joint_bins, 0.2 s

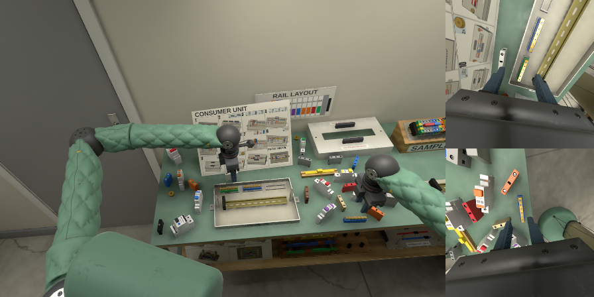R joints 90 85 -89 124 -90 90 -65, 575 -494 110, 0 0 -100, -97 -25 0, 32. L joints 94 30 -93 113 -88 87 11, 665 -17 114, 1 0 -100, -95 -31 0, 61. Torso joints 621. Camera 9 -181 992, 65 19 -73, 18 -98 -10

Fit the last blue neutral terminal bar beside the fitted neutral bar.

121 130 123 129 121 118 141 74 128 148 128 136 129 130 130 141 128
